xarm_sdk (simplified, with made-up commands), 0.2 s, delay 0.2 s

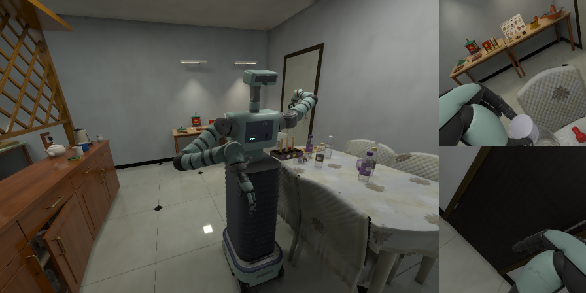R 466 -275 279, -1 0 -100, 100 0 -1, 81, tips 13 -10 103, 18 89 104, 3 90 105. L -419 662 475, -6 29 -96, 98 20 0, 15, tips 13 -20 104, 13 -57 105, 6 -37 52. Base. Camera 932 -512 675, -91 27 -31, 30 95 -4
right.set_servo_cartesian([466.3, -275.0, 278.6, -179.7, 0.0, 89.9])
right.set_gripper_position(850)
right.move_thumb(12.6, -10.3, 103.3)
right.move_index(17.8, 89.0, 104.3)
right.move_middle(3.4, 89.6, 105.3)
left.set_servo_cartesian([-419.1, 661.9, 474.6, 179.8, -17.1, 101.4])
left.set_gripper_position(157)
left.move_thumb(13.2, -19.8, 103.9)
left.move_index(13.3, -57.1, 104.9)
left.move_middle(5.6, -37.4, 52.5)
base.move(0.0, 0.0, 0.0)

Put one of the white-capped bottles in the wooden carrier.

right.set_servo_cartesian([466.4, -275.0, 278.5, -179.7, 0.0, 89.9])
left.set_servo_cartesian([-430.1, 659.3, 446.6, 179.9, -17.0, 103.3])
left.set_gripper_position(5)
left.move_thumb(14.0, -30.9, 101.1)
left.move_index(13.8, -46.1, 101.9)
left.move_middle(5.5, -37.4, 52.4)
base.move(-0.1, -0.1, 0.0)
